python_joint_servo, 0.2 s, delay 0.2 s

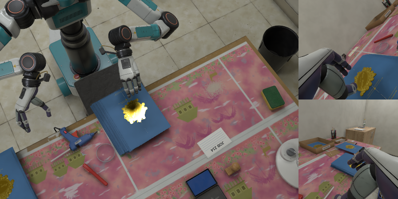R joints 99 67 -66 134 39 -112 130, 558 -316 191, 63 4 -78, 27 -95 17, 78, tips 14 1 122, 21 94 122, 4 94 123, -13 94 119, -28 94 102. L joints 68 33 -45 132 23 -89 44, 580 54 121, 45 -7 -89, -84 30 -45, 31, tips 15 -27 122, 21 -77 123, 4 -69 123, -13 -69 120, -28 -71 108. Torso joints 174. Camera 1123 -155 1365, -34 19 -92, 49 87 0
right.servo_j([1.720, 1.162, -1.145, 2.334, 0.688, -1.958, 2.271])
right.gripper.move(0.078)
right.move_thumb(0.014, 0.001, 0.122)
right.move_index(0.021, 0.094, 0.122)
right.move_middle(0.004, 0.094, 0.123)
right.move_ring(-0.013, 0.094, 0.119)
right.move_little(-0.028, 0.094, 0.102)
left.servo_j([1.181, 0.579, -0.781, 2.299, 0.405, -1.556, 0.762])
left.gripper.move(0.031)
left.move_thumb(0.015, -0.027, 0.122)
left.move_index(0.021, -0.077, 0.123)
left.move_middle(0.004, -0.069, 0.123)
left.move_ring(-0.013, -0.069, 0.120)
left.move_little(-0.028, -0.071, 0.108)
torso.move(0.174)

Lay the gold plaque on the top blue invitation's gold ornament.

right.move_thumb(0.015, 0.001, 0.122)
right.move_little(-0.028, 0.094, 0.103)
left.servo_j([1.219, 0.579, -0.775, 2.412, 0.259, -1.546, 0.783])
left.gripper.move(0.044)
left.move_thumb(0.015, -0.020, 0.122)
left.move_index(0.021, -0.083, 0.123)
left.move_middle(0.004, -0.076, 0.123)
left.move_ring(-0.013, -0.076, 0.120)
left.move_little(-0.028, -0.077, 0.108)
